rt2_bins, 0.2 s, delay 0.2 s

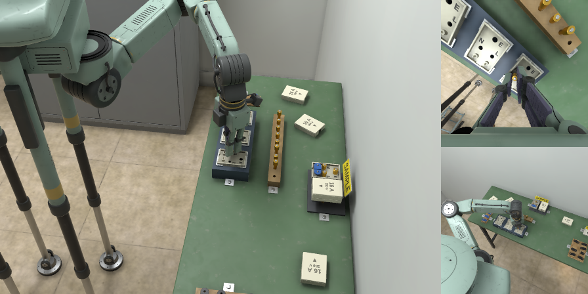R 574 -84 70, 0 0 -100, 50 -87 0, 9. Base. Camera 502 -1036 993, 3 72 -70, 100 -4 1

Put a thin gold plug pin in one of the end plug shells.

0 128 128 128 128 128 128 242 128 128 128
